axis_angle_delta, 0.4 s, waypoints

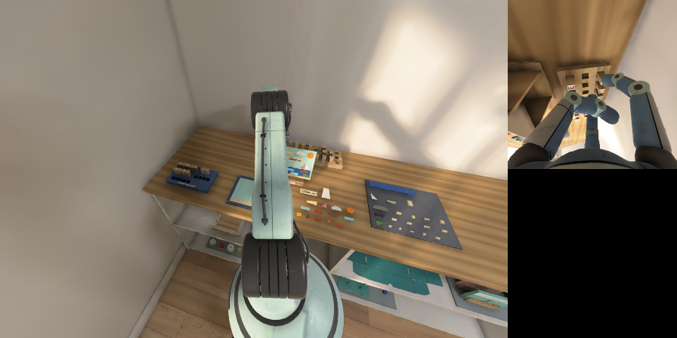R 91 -719 111, -25 -28 -93, -39 -85 36, 35, tips 0 28 102, 21 12 147, -21 12 147. Base. Head -73 46. Camera -8 132 728, 20 -67 -72, -96 -28 0

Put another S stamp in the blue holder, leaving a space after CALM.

position: -11.5 -3.4 0.0; rotation: -0.40 0.11 -0.91 29.0; gripper: 3.5; thumb: 0.0 0.0 -0.1; index: 0.0 0.0 0.0; middle: 0.0 0.0 0.0
base: 0.1 0.0 0.0
head: 0.1 0.0
